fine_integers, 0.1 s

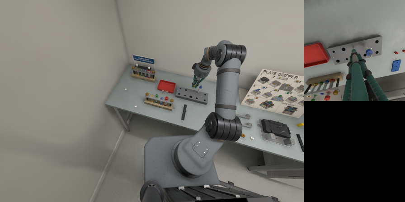R 598 -212 109, 0 0 -100, 18 -98 0, 14. Camera 9 166 826, 54 -2 -84, -5 -100 0
59825,-21216,10884,31294,2764,78,1353

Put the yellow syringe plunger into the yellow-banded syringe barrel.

59826,-21216,12784,31294,2761,77,778
